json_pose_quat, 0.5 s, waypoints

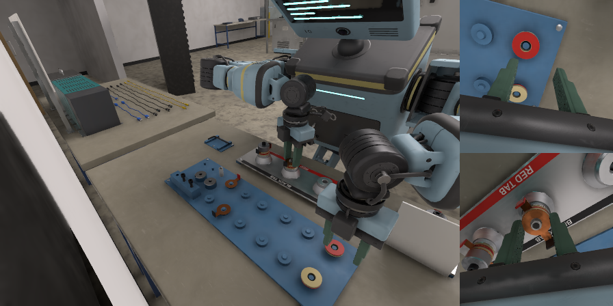R 379 -9 948, 0 0 -100, 39 92 0, 35. L 559 227 939, -1 0 -100, 1 100 0, 48. Base. Camera 882 293 1347, -55 -64 -54, -72 69 -7
{"right": {"position": [0.379, -0.009, 0.948], "rotation": [0.000, 0.199, 0.980, -0.002], "gripper": 0.035}, "left": {"position": [0.559, 0.227, 0.939], "rotation": [0.004, -0.007, -1.000, -0.001], "gripper": 0.048}, "base": [0.000, 0.000, 0.000]}

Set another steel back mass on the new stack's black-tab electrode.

{"right": {"position": [0.379, -0.010, 0.953], "gripper": 0.048}}
